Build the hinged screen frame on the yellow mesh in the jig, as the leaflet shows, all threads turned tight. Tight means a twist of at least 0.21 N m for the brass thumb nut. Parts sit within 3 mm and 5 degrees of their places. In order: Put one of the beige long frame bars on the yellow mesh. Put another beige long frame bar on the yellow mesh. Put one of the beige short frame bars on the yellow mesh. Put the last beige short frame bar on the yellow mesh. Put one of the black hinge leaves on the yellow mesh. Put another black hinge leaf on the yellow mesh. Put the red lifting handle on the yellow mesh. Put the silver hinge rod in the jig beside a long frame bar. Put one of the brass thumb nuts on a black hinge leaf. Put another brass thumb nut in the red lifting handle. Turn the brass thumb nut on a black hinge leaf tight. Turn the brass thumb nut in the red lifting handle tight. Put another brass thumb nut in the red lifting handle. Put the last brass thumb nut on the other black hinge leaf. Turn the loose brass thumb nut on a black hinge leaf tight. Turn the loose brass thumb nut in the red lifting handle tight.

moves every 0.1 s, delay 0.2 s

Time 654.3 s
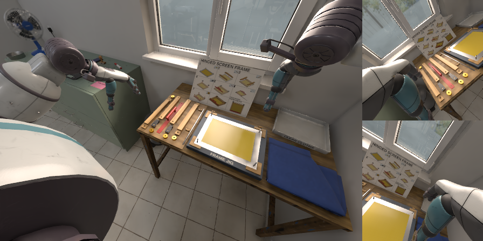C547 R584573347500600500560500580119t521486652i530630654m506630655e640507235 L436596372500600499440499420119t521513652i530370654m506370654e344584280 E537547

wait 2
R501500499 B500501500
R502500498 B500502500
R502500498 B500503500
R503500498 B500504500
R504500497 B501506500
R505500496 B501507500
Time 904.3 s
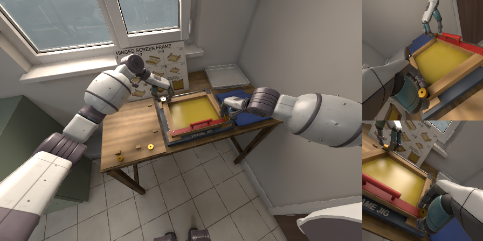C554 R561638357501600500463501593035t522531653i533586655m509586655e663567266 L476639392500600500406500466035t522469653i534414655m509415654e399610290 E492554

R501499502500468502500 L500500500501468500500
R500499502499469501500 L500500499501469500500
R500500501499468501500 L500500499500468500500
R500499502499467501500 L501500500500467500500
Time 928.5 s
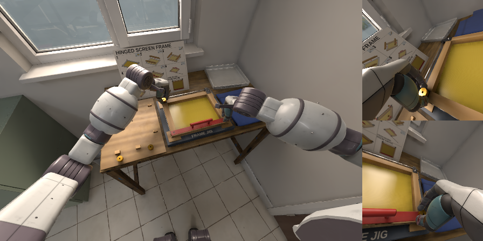C554 R560637358500600499521501598017t525540653i533573654m509581655e652589270 L476638391499600500459500409019t521461653i534422655m509422654e402621279 E492554

Rm500501500
Rt500496500i500505500m500504500
Rt498491500i500511500m500507499
Rt497491500i500513500
Rt497495500i500507501m500502500
hold
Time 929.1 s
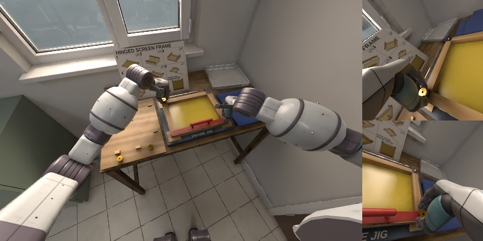C554 R560638358500600499521501598033t524532653i534584654m509587654e652589270 L476638391499600500459500409019t521461653i534422655m509422654e402621279 E492554

Rm500498500
R500500500500499500500i500499500m500499500
R502501499501498500500
R503501498501492500500
R502501499500482500500
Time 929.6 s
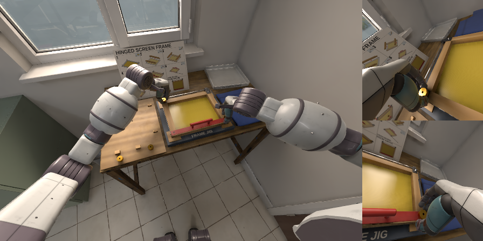C554 R560637358500600499520501598035t522530653i533586655m509586654e653589270 L476638391499600500459500409019t521461653i534422655m509422654e402621279 E492554

R501500500500475501500
R502501500500473501500 Lt501495498i499505498m500501500
R502501500500472501500
R502501500499471501500
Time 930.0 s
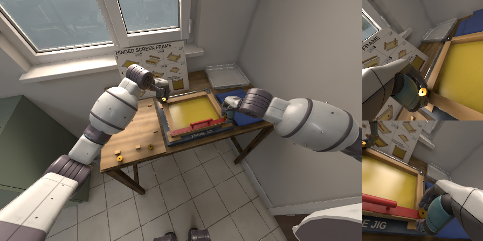C554 R561638358501600500493500600035t522530653i534586655m509586654e659579265 L476638391499600500459500409019t521461653i534422655m509422654e402621279 E492554

R501500501499471501500t500502500i500497500m500497500 Lt501492499i499506499m500502500
R501500501500472501500t500504500i500495500m500495500 Lt502488497i499508498m500503499
R501500501500472501500i500495500m500495500 Lm500504499
R501500501499472501500t500503500i500495500m500495500 Lt501490497i498507498m500503499
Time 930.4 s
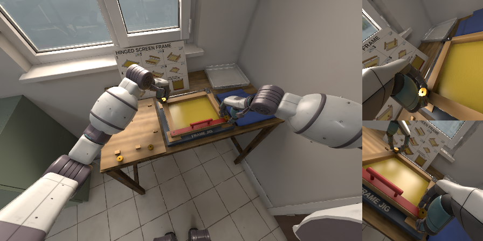C554 R562638358501600500458501591034t522531653i534585655m509585654e662572263 L476638391499600500459500409018t521461652i534422654m509423654e402621279 E492554

R501499502500477501500t499503500i500496500m500496500 Lt501492498i498506498m500502499
R500500501500488501500t499503500i500499500m500497500 Lt501494498m500501499
Rt500503500 Lt501494499i499505499m500501500
R500500499t500501500i500497499
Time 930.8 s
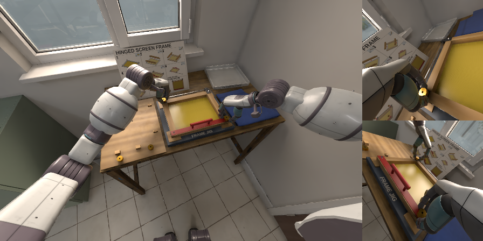C554 R562638358501600500428500569024t522535653i534580655m509579655e663568264 L476638391499600500459500409018t521461653i534422654m509423654e402621279 E492554

Rt501504499i499494499m500497499 Lt501493498i499506498
Rt501509497i499492498m500495497 Li499505498
Rt501510497i499492498m500494497 Lt501495499m500501500
R500500500500502500500t502515496i499490497m499492497
R500499500500509500500t503524491i498485495m499488495 Lt501493499
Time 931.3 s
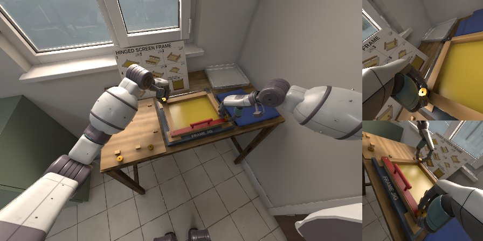C554 R562638358500600500426500567018t522539652i534579655m509577654e663568264 L476638391499600500459500409018t521461652i534422654m509423654e402621279 E492554

R500499500500514500500t503525491 Lm500501499
R500499500500516500500t503521493i497487496m499490496
R500499500500516500500t504520494i497487496e500500499 Lt501495499
R500500500501516500500t506523492i497486495m499488495 Li499505499m500501500
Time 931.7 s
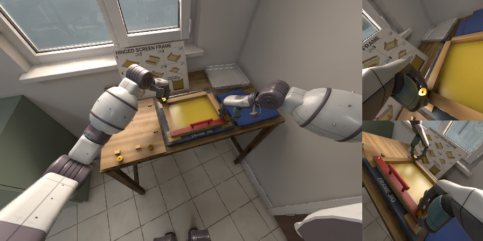C554 R562638358500600500436500577016t519540652i535577654m509576654e664568263 L476638391499600500459500409018t521461653i534422654m509422654e402621279 E492554

R501500500501517499500t508526491i497485495m500486495
R500500499500517499500 Lt500496499
R500500500500515500500t510526491m499486494 Li499504499
R500500499500510500500 Lt500497499
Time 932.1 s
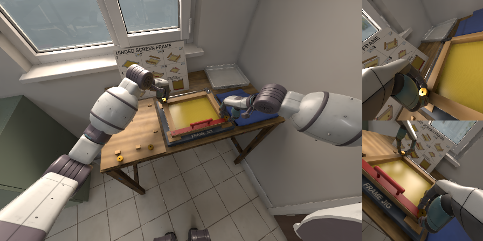C554 R562638358500600500455500589016t517540652i534576654m509576654e663570263 L476639391499600500459500409018t521461653i534422655m509422654e402621279 E492554

R500500499500507499500 Lm501500500
R499500500500506499500t511526491i497485495m500491496 Li499503499
R499500500500506500500
R499500500500506500500 Lt501496499i499504499
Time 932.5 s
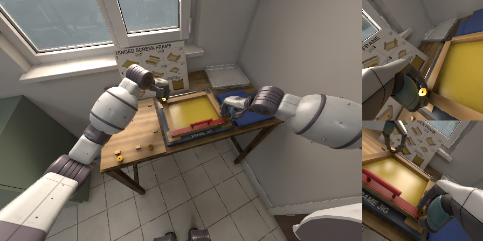C554 R562638358500600500469500595013t516541652i534576654m508573653e662573263 L476639391499600500459500409019t521461653i533422655m509422654e402621279 E492554

R499500500500506499500t513526491i497485495 Lt501495499
R499500500500506499500 Lm500501500
R499500500500506500500t515527491
R499500500500506500500
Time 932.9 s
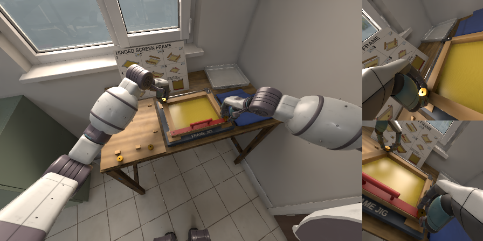C554 R562638358500600501475499597013t515541652i535576654m508573653e661575263 L476639391499600500459500409019t521461653i533422655m509422654e402621279 E492554

R499500500500506500500
R499500500500506500500t516527490i496484494
R500500500500500500500
hold
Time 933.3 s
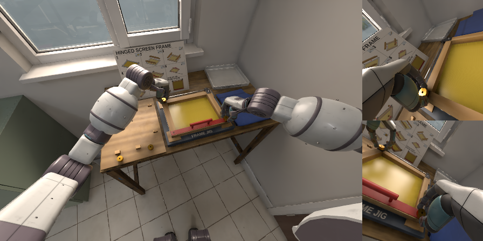C554 R562638358500600501484499599013t515541652i535576654m508573653e661577264 L476639391499600500459500409019t521461653i533422655m509422654e402621279 E492554

Rt518527490
hold
hold
Rt518527490i495483494 L500500500500520500500
L500501500499541500500
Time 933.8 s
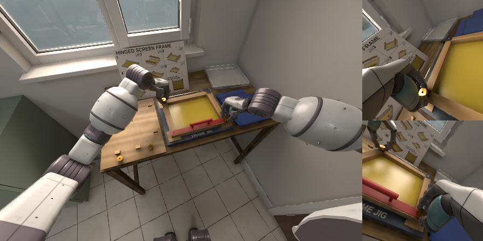C554 R562638358500600501481499598013t516541652i536576654m508573653e661576263 L476639391499600500459500409019t521461653i533422655m509422654e402621279 E492554

L499501501499550500500
L499500501499549499500t498496499i500504499m500502499
Rt519527489i496481493 L500500501499549499500e510477529
L501499502499551500500
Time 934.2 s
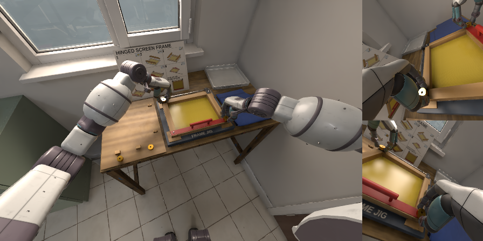C554 R562638358500600501481499598014t517541652i535577655m508573653e661576263 L476639391498600501417498444020t524461653i533421655m509421655e398614284 E492554

L502499502499552500500t500499500i500501500m500501500
L502499502498552500500t501500500i500498500m501500500
L501498502498539500500t499500500m500499500
L501498502499517499500t499500499i500498500
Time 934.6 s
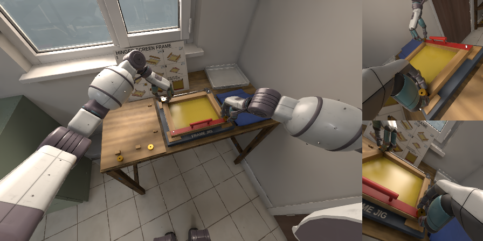C554 R562638358500600501481499598014t517541652i535577655m508572653e661576263 L476639391499600501403499523021t525463654i534423654m509421655e407600301 E492554

R499500500 L500500499499488499500t499500499i500498500m500498500
Rt519528489m500493497 L499501498499462500500i500497500m500498500
L498501498499449500500t500503500i500494500m500494500
L498500498500446499500t499505500
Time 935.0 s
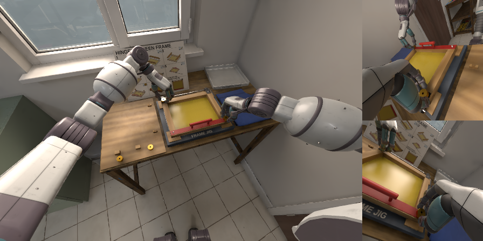C554 R562638358499600501481499598014t518540652i535577655m508572653e661576263 L476638391500600500403500524025t523465653i533420654m509420655e409599303 E492554

Ri495480492 L499500498501447499500e489538459
L500501499501448499500e501539463
L501501499501448500500t499501500
L500499500501448500500t499500500
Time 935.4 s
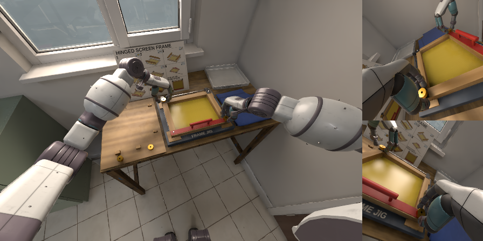C554 R562638358500600501481499598014t518540652i535577655m508572653e661576263 L476639391500600499413499450035t522470653i534415654m509414655e400612288 E492554

L501499500501448500500
L500501500501446501500m499504499
L500500500501443501500t500498500i500501500m499504498
L497501500500441502500t500495500i500504500m498505498
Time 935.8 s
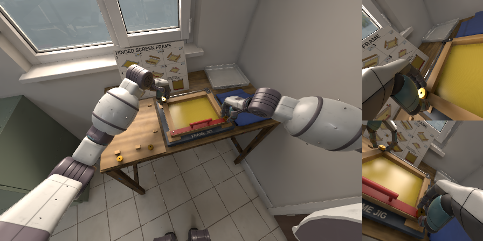C554 R562638358500600501481499598014t518540652i535577655m509572653e661576263 L477639391501600499470499405038t522470653i534415654m511408656e405623278 E492554

L493501501500440502500m496505498
L490501500499440503500t500496500i500505500m495505498
Rt516526490m500495498 L492500499499443503500t500497500i500505500
L494499498500462503500t500497500
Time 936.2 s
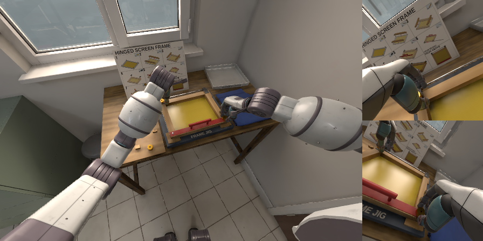C554 R561638358499600501480499598013t521542652i536580655m509571652e660576263 L478639391503600500556498417030t522465653i534419654m512412654e433631280 E492554

Lt500497500
L499499500500496502500t500499499m500501500
Lt501490497i499506498m500506499
Rm499496499 Lt502479493i499511496m499512497
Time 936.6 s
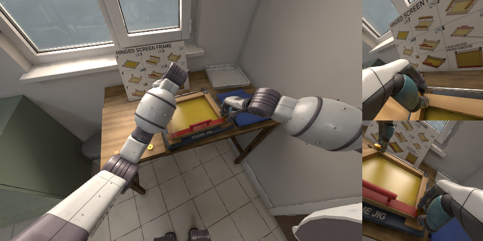C554 R562638358499600501480499598013t521542652i536580655m509570652e661576263 L477638391501600500580499440025t522462653i533423654m509411654e443630284 E492554

Lt499503501i500499500m500500501
Lt499508503m500499502
Li501493503m500501502
L500501500
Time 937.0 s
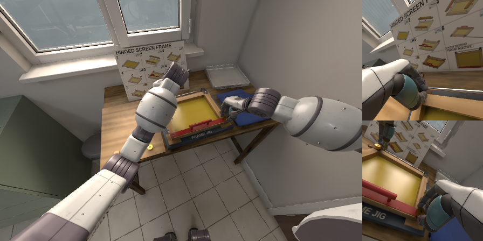C554 R561638358499600501480499598013t521542652i536580655m508570653e661576263 L477638391500600500581500441017t522458652i533425653m509415654e444630284 E492554

Lm500506500
Lm500504500
Rm501498499 Lm500504500
hold
Lm500504499
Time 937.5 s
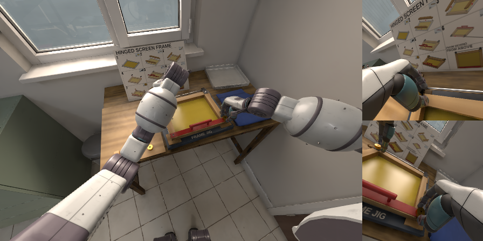C554 R562638358499600501480499598013t521542652i536580655m509570653e661576263 L477638391500600500581500441019t522461653i534423655m509421655e444630284 E492554

L501501499500511500500e485501496
L501501499500530500500
L499501499500545500500m500503499
L498500499500550499500e445501484
L499500499500551499500
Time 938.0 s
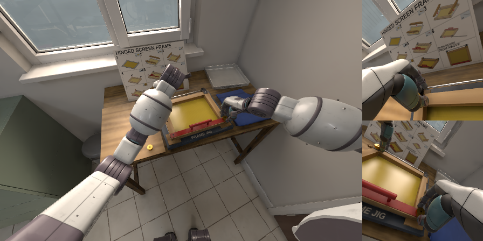C554 R561638358499600501480499598013t521542652i536580655m509571653e661576263 L477639391499600500562500421018t522461653i534423655m509424654e437631282 E492554

L499500499501551498500t499500500m500499501
L498500500501551498500m500498501
L496500500500550498500t496499500
L495500501500550498500t493498500
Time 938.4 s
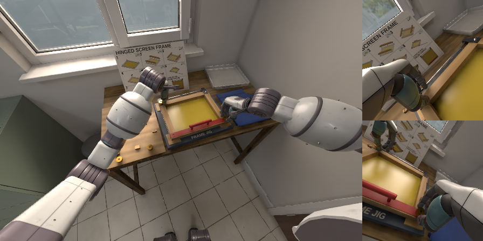C554 R561638358499600501480499598013t521542652i536580655m509571653e661576263 L477639391499600500493500400018t526462654i534423655m509425654e416629278 E492554

R500500501500500500500 L499500501500486500500t489499499
hold
Lt485501499
R501500500 Lt488500499
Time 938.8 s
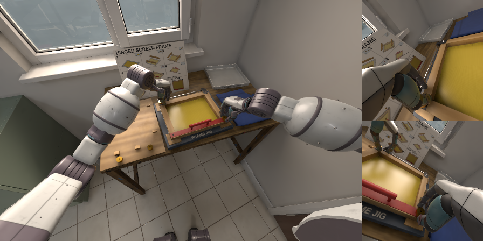C554 R561638358499600501479498598013t522542652i536581655m509571653e661576263 L478639390499600499472498404018t526461653i534423655m509423655e409625278 E492554

L497500501t489499499
L497500501501503500500t495499500i500501500m500501500
L497500501501510500500t498494498i500504499m500503499
L497500501500517501500t499489497i499506498m500505498
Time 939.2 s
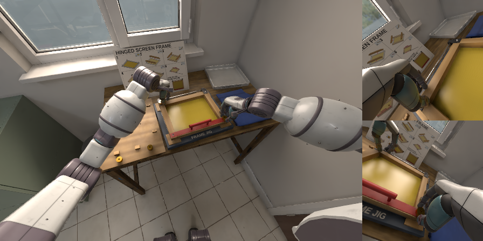C554 R561638358499600501479498598013t522542652i536581655m509571653e661576263 L478639390499600499479499402019t523462654i534423655m509423655e410626278 E492554

L496500501500520500500t498485496i499506498m500506498
L497500502500520500500t496487496m500504498
L497500503500520500500
L497500504500520500500t493491497m499500500
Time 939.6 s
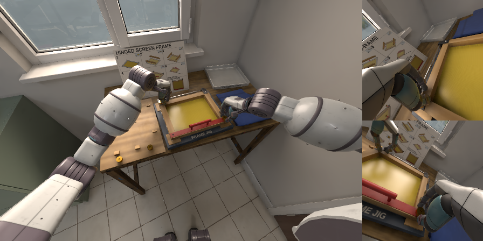C554 R561638358499600501479498598013t522542652i536581655m509571653e661576263 L478639390499600500457499410010t529459653i533429653m509429653e406624278 E492554

L497500504500520499500t492492498i500499501m500499501
Rt514525490m500498499 L496500505500520499500t491493498i500499500
L496500505501520499500i500501500m500501500
L496500505501517500500t490503501i501496501m500496501
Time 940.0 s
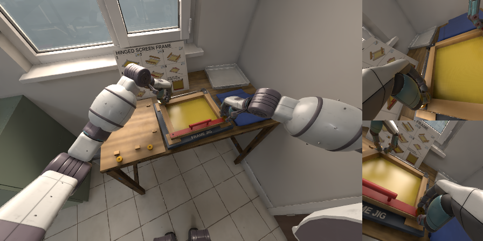C554 R561638358499600502479498598013t522542652i536581655m509571653e661576263 L478639389498600499431498427007t533456652i533429653m509429653e401619282 E492554

L496500505500510500500t485505502m500496502
Lt482506502
R499500501500500500500 L499501501500500500500t480506502
Lt478505500
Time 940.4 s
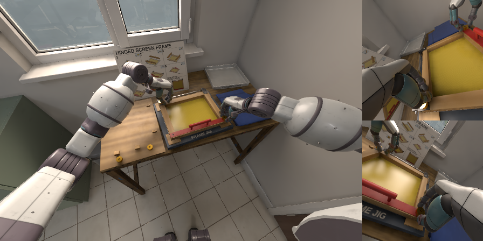C554 R561638358499600502479498598013t522542652i536581655m509571653e661576263 L478639389499600500421499438010t535456653i534426654m509426655e400617284 E492554

Lt479505500
Lt478505499
L495501504t476505498
Rt513523492i495479493m500499500 Lt475504498
Rt507511497i497489497 L495501504t475504498
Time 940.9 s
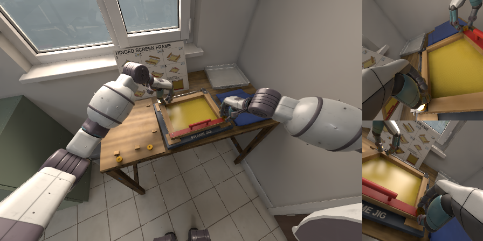C554 R561638358498600502478498597013t522542652i536581655m509571653e661576263 L479639389499600500422499437012t529458654i534426654m509425655e400617283 E492554

Rt500499500i500499500m500500499 L496501503t475504497
Ri499500500m500500499 L497500503t476505497
Rt500499500i499500500m500501500 L497499503t477505497
Rt500499500i499499499m500501500 L497496503t479505498
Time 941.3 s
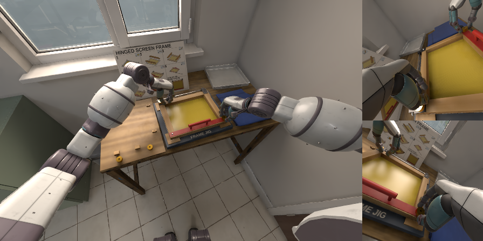C554 R561638358498600502478498598014t522542652i536582656m509572653e661576263 L480639388499600499422499437012t523457653i534426654m509425655e401617283 E492554

Rt500498500i500499499m500502500 L496493503
Rt500494500i499502499m500506500 L496488504t485504499
Rt500490501i498504499m500512501 L495485504t488503499
Rt500488501i498507499m500514502 L496485503t489504499
